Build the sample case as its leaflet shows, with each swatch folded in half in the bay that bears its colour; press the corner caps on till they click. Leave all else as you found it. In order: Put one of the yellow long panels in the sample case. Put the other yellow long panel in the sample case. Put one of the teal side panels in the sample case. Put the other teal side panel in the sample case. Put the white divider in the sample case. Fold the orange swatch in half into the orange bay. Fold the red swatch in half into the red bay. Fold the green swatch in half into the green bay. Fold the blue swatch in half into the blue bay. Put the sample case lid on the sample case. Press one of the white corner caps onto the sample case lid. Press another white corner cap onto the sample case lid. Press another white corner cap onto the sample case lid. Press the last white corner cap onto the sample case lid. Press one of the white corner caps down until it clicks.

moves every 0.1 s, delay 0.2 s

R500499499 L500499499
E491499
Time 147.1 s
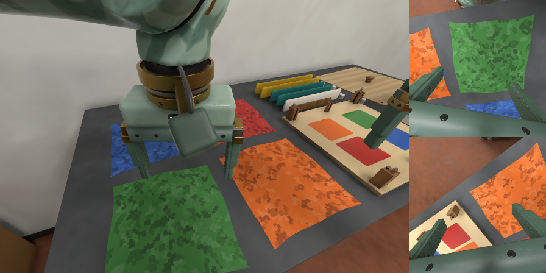C540 R583549302500600500400500500110e628516250 L493553291499600499400499501110e421496285 E500540

E467497
L500500500 E434493
E401490
E378487
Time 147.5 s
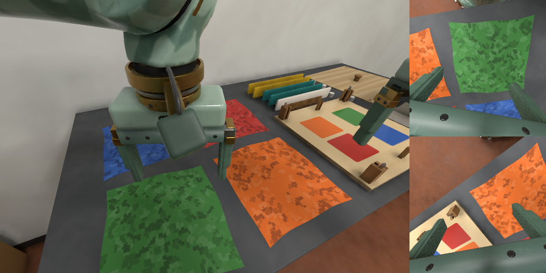C540 R577549308500600500400500493110e626516259 L489553290499600499400499494110e417496279 E496540

E369487
E375487
E397490
E432493
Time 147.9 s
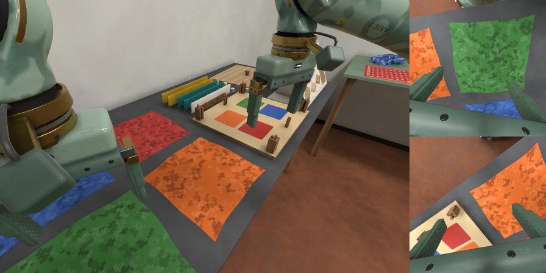C537 R529550335500600500416500446110e596518316 L460555277500600499415499447110e402497233 E468537

hold
hold
hold
hold
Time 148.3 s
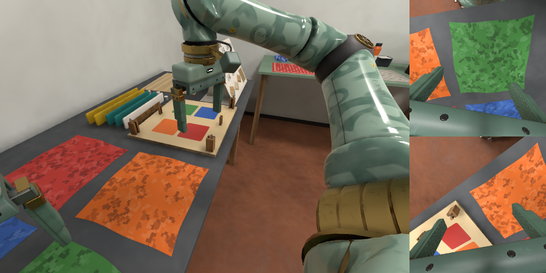C535 R496551339500600500435500424110e566518340 L447555263500600499434499424110e405498204 E451535

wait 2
L494499492
L486498483
L477498474
L472498468
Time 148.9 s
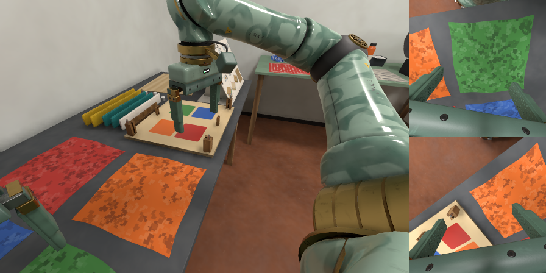C535 R495551339500600500436500423110e564518341 L446555261500600499435499424110e405498202 E450535

L469497465
L468496464
L468497464
L468497464
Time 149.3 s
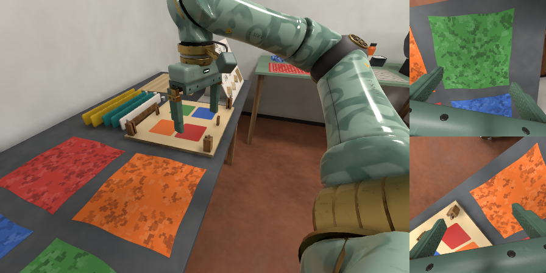C535 R496551339500600500436500423110e565518341 L435554249500600499435500424110e399501186 E450535

L468497465
L469497465
L468497464
L469497465e508509461
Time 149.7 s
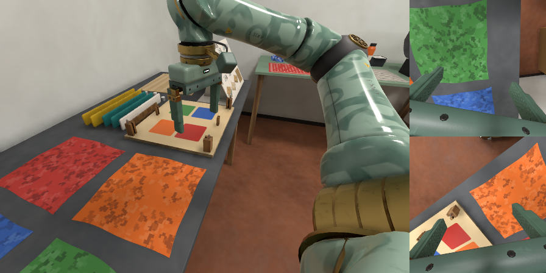C535 R496551339500600500436500423110e565518341 L421553234501600500435500424110e396506166 E450535

L475497472e510503468
L483497480e509500478
R500500500 L491498489e506498489
hold
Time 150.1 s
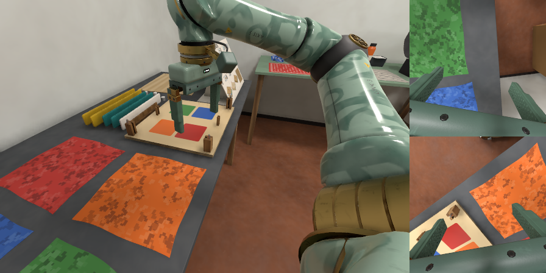C535 R496551339500600500436500423110e565518341 L409552220501600500435500424110e398511150 E450535

hold
L500500500
hold
B499497501
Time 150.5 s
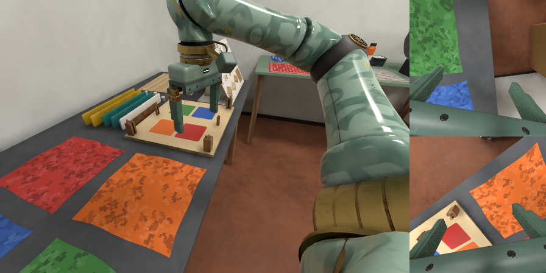C535 R495551339500600500436500423110e565518341 L406552218501600499435500424110e400510147 E450535

B497492504
B495487507
B493481509
B492476511
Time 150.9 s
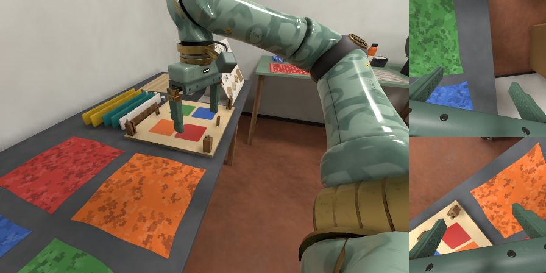C535 R495551339500600500436500423110e564518340 L406552218501600499435500424110e399510147 E450535

B490471514
B489466516
B487461518
B486457520
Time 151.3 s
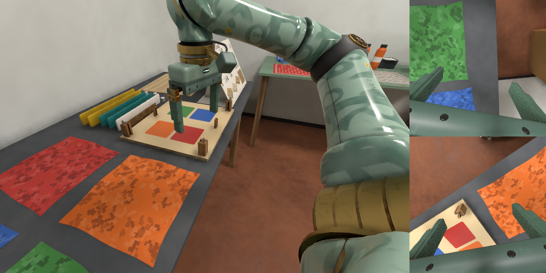C535 R495551339500600500436500423110e564518340 L406552218501600499435500424110e398510147 E450535

B484454522
B483451523
B483448524
B483446526
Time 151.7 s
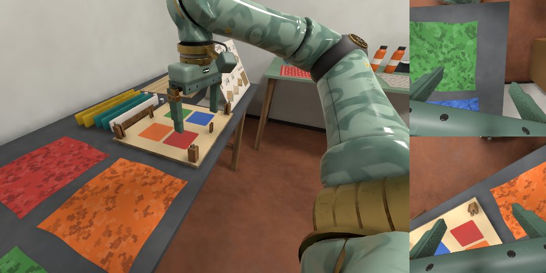C535 R495551339500600500436500423110e563518339 L406552218500600499435499424110e397510147 E450535

B482445526
B481444526
B481443527
B482444527
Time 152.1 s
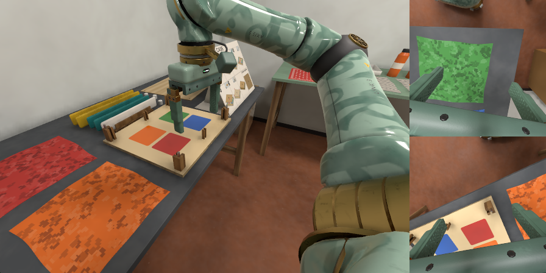C535 R495551339500600500436500423110e563518339 L406552218501600499435500424110e397510147 E450535

B482445526
B482446525
B482448524
B483451523
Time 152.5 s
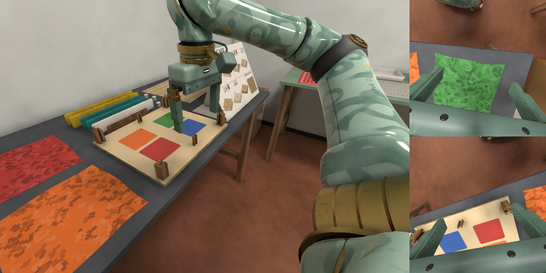C535 R495551339500600500436500423110e563518339 L406552218500600499435499424110e397510147 E450535

B485454522
B486457520
B487461519
B488466516
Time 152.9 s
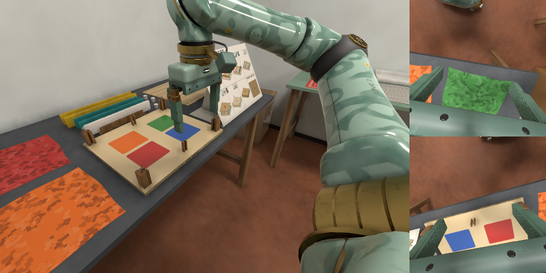C535 R495551339500600500436500423110e563518339 L406552218500600499435499424110e397510147 E450535

R500499499 B490471514
B492476512
B493481509
B495486506
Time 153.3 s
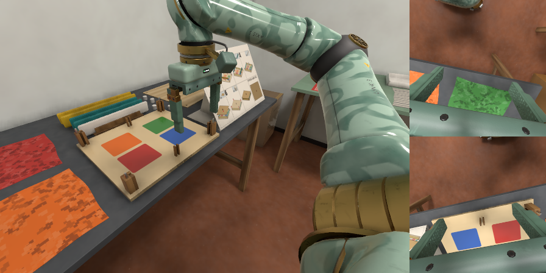C535 R495551339500600500436500423110e564518340 L406552218500600499435499424110e398510147 E450535

B497492504
B499496502
B500495500
B500490500
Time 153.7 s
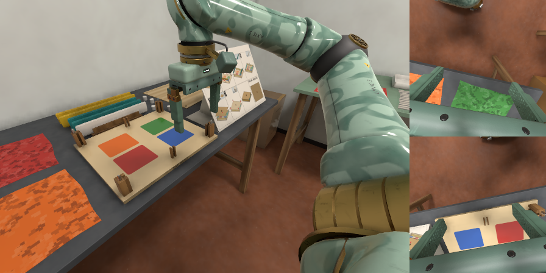C535 R495551339500600500436500423110e564518341 L406552218500600499435499424110e399510147 E450535

B500484500
B500477500
B500471500
B500465500
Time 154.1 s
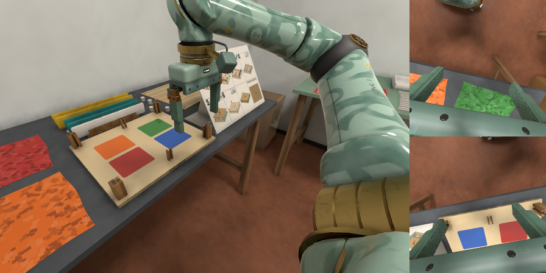C535 R496551339500600500436501423110e564518340 L406552218500600499435500424110e399510146 E450535

B500460500
B500455500
B500450500
B500445501
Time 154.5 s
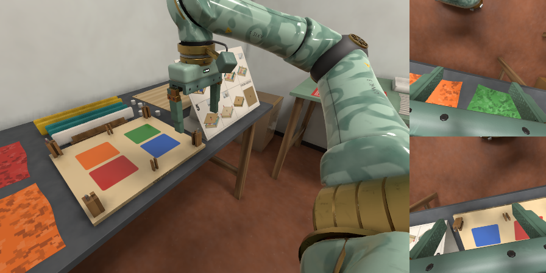C535 R496551339500600500436500423110e563518339 L406552218500600499435500424110e398510145 E450535

B500442501
B500439500
B500436500
B500434500
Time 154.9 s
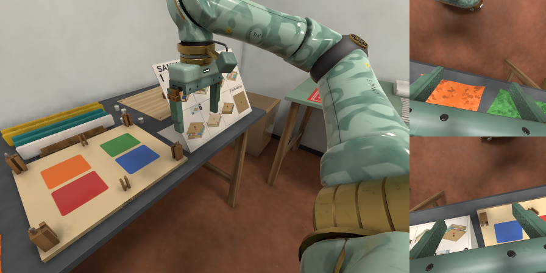C535 R496551339500600500436500423110e562518338 L406552218500600499435500424110e398510144 E450535

B500433500
B500432500
B500432501
B500433501
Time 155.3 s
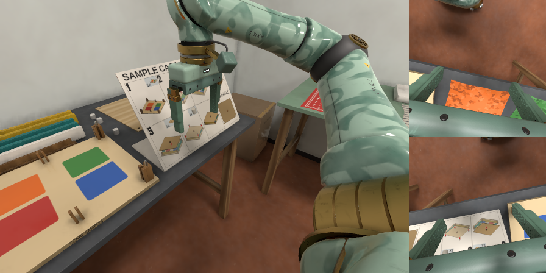C535 R496551339500600500436500423110e562518338 L406552218500600499435499424110e397510144 E450535

B500433500
B500435500
B500438500
B500441500
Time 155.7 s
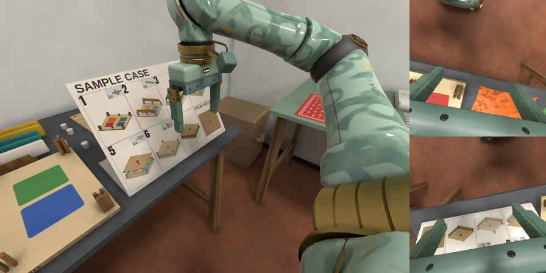C535 R496551339500600500436500423110e562518338 L406552218500600499435499424110e398510144 E450535

B500444500
B500448501
B500452501
B500457500
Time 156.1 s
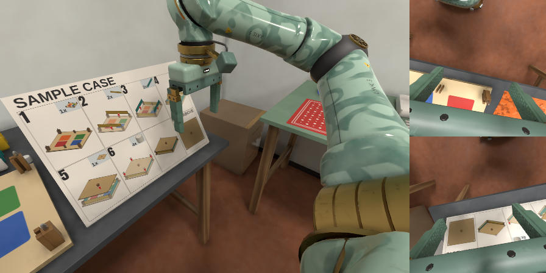C535 R496551339500600500436500423110e563518339 L406552218500600499435499424110e398510145 E450535

B500463500
B500469500
B500475500
B500480500
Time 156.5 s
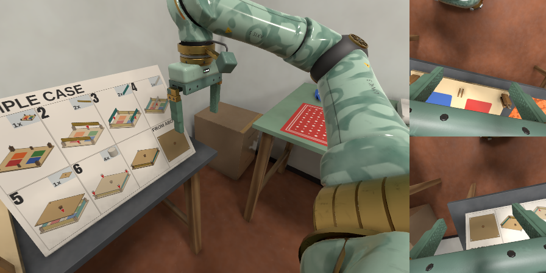C535 R495551339500600500436500423110e563518339 L406552218500600499435499424110e398510145 E450535

B500486500
hold
hold
hold
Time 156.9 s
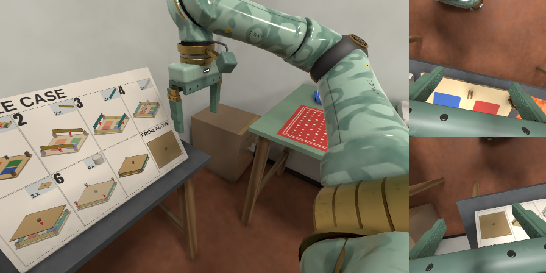C535 R495551339500600500436500423110e564518340 L406552218500600499435499424110e399510146 E450535

hold
hold
E503499
E521494
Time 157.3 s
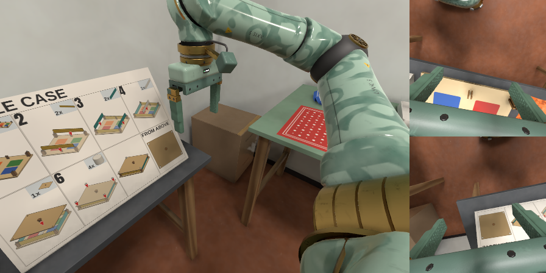C535 R496551339500600500436500423110e564518341 L406552218500600499435499424110e400510147 E450535

E551486
E584477
E606471
E610469
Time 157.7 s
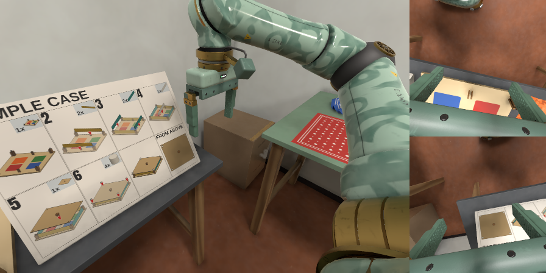C533 R509552338500600500427500431110e577519332 L405553228500600499427499432110e391511159 E457533

E594474
E562483
hold
hold
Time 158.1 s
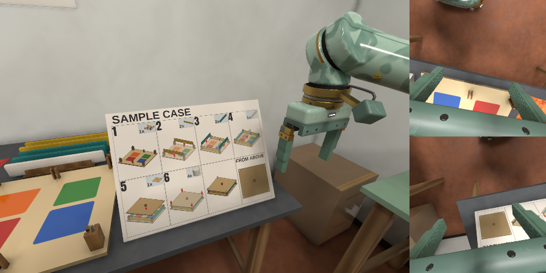C526 R555554323500600500405500468110e615522288 L415555267500600499405499470110e372514210 E482526

hold
hold
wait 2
E501500
E516505
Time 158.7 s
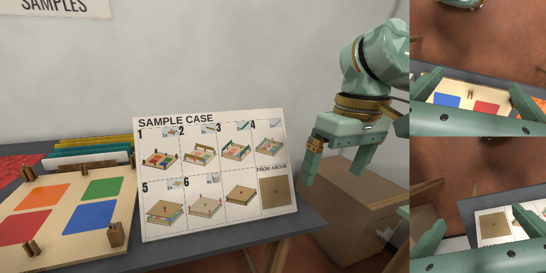C525 R562555319500600500403500475110e619522280 L418556273500600499403499476110e371514219 E486525

E545514
E578524
E600531
E603532
E584526
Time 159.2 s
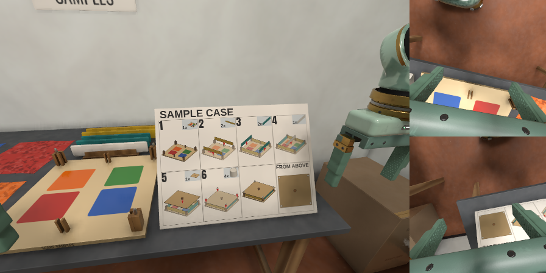C528 R575554309500600500401500490110e625521262 L426555285500600499400499491110e372513238 E495528

hold
hold
hold
hold
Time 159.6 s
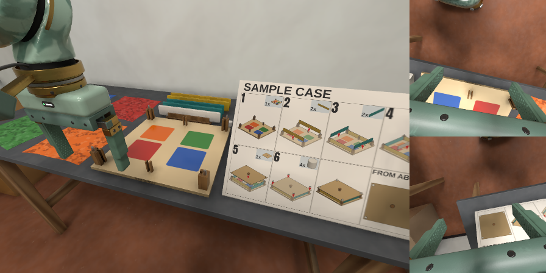C535 R600551275500600500404500528110e629519213 L453552309499600499404499529110e385511286 E516534

hold
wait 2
R500498499 L500498499
R499494499e499494498 L500494499e500492497
R499487498e497486496 L499487498e500485494
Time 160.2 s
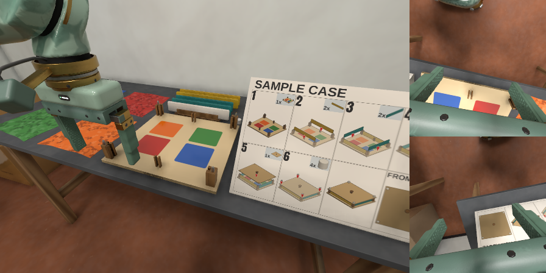C535 R601551273500600500405500530110e629518210 L455552310499600499405499531110e387510289 E518535

R499480497501500500500e496479495 L499480498501500500500e500481494
R500475498e495476496 L499475498e501478494
R500476499e495476497 L500477499e501478494
R500482499e496480498 L500482499e500481495
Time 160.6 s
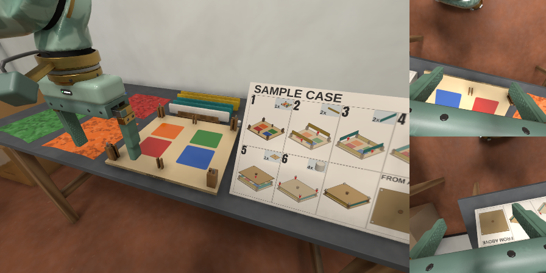C535 R602549275500600501405500530110e629518211 L456550312499600500405499531110e388510290 E518535

R500482500e497480497 L500482500e500481496
R499479499e496476497 L500478499e500478495
R499477499e495475497 L499477499e501476494
R500481499e496478498 L499481499e500479495
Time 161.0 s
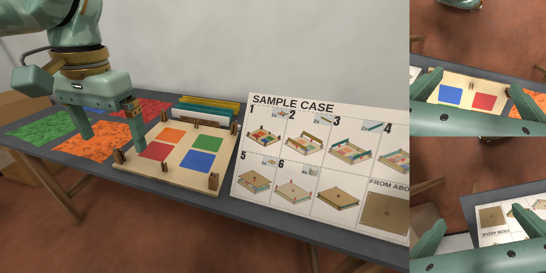C535 R603549279500600500405500530110e628517214 L457550316499600500405499531110e390509292 E518535

R501481500e496478498 L500481501e501479495
R500481500e496478498 L501481501e501479496
R500479500e496477498 L500479499e501478495
R500479500e496477498 L500479499e501478495
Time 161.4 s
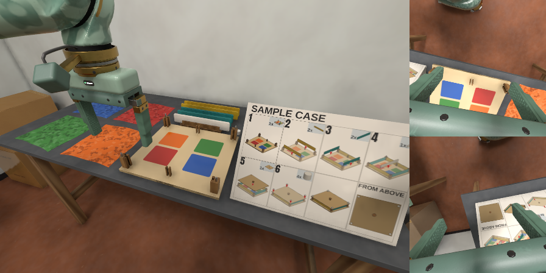C535 R605549283500600500405500530110e628516217 L458550321499600500405499531110e392509294 E518535

R500481500e496477499 L500480500e501479496
R500483501e496478499 L500483501e501479497
R500487501e497480499 L500487501e501481497
R500493500500500500500e498488500 L500494501e501489499
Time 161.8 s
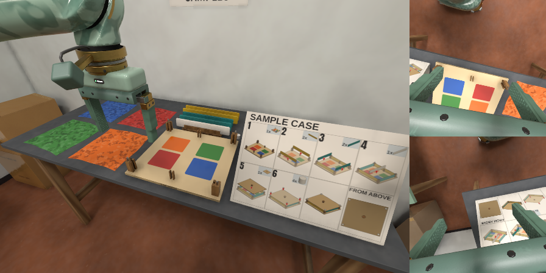C535 R606550288500600500405500530110e627515221 L460551325499600500405499531110e394509297 E518535

R500499500
L500500500499500500500
R500499500500500500500
L500498499
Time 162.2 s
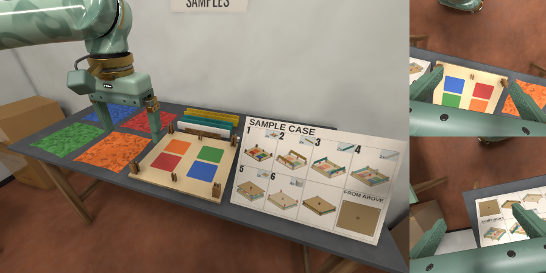C535 R607553290500600500405500530110e627515223 L461554328499600499405499531110e395508298 E518535

hold
hold
B502501498
B505503497
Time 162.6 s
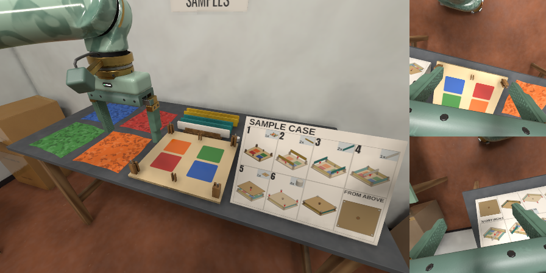C535 R607553290500600500405500530110e627514223 L461554327499600499405499531110e396508298 E518535

R500499500 B507505495
B509506493
B511506491
B513507490
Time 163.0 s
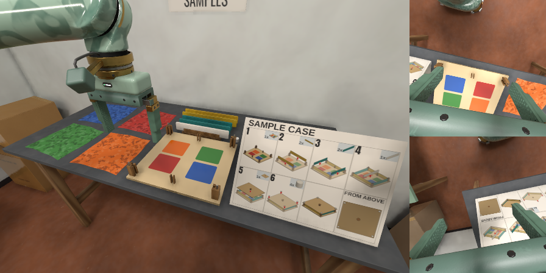C535 R607553290500600500405500530110e627514222 L461554327499600499405499531110e395508297 E518535

B515509489
B517511487
B518512486
B520512485
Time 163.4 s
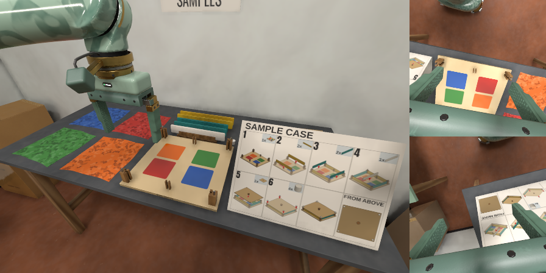C535 R607553290500600500405500530110e627514222 L461554327499600499405499531110e395508297 E518535

B522513483
B523514482
B524515481
B526515481
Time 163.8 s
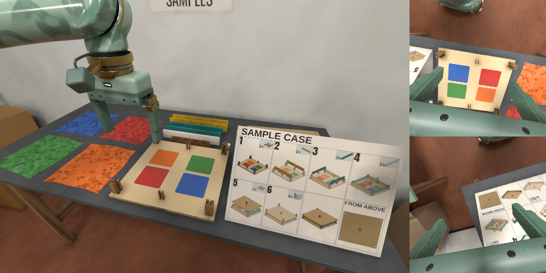C535 R607553290500600500405500530110e627514222 L461554327499600499405499531110e395508296 E518535

B527516480
B528516479
B528516478
B528517479
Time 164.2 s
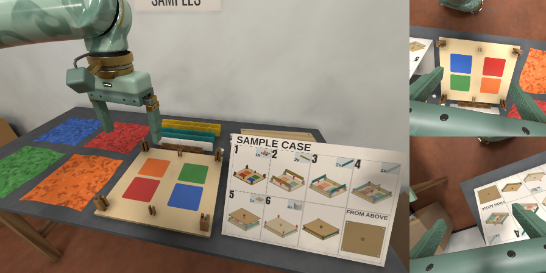C535 R607553290500600500405500530110e627514222 L461554327499600499405499531110e395508295 E518535

B528517478
B529517478
B529517478
B528517479
